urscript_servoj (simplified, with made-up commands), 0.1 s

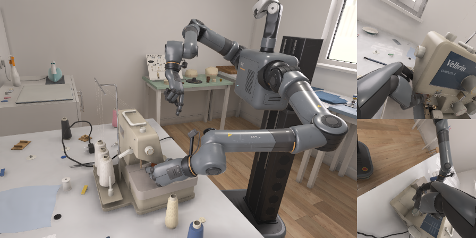R joints 113 33 -92 96 116 -50 -45, 516 144 1000, 41 -11 -91, -42 86 -30, 0, tips 35 77 95, 30 110 121, 6 40 65, -13 38 60. L joints -7 71 -3 101 99 -29 45, 577 405 862, 31 -81 -50, -87 -45 19, 7, tips 17 -29 123, 25 -60 124, 6 -44 64, -13 -42 57. Torso joints 594. Base. Camera 605 1051 1312, -14 -91 -38, -99 12 6
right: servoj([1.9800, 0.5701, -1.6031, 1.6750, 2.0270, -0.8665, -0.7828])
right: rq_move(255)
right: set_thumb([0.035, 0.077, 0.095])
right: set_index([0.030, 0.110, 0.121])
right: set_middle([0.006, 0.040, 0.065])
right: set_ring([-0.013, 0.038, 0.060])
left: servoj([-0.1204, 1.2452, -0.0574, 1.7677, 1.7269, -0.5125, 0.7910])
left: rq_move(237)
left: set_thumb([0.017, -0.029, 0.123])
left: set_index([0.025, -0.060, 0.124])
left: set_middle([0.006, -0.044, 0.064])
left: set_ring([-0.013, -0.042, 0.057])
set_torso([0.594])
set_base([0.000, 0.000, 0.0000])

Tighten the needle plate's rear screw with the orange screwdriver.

right: servoj([1.9786, 0.5668, -1.6024, 1.6699, 2.0281, -0.8684, -0.7851])
right: set_thumb([0.035, 0.077, 0.094])
right: set_index([0.029, 0.110, 0.120])
left: servoj([-0.0767, 1.2023, -0.0405, 1.7089, 1.8018, -0.6080, 0.6593])
left: rq_move(255)
left: set_thumb([0.020, -0.049, 0.117])
left: set_index([0.024, -0.042, 0.117])
left: set_ring([-0.013, -0.041, 0.058])
set_base([0.000, 0.000, 0.0004])
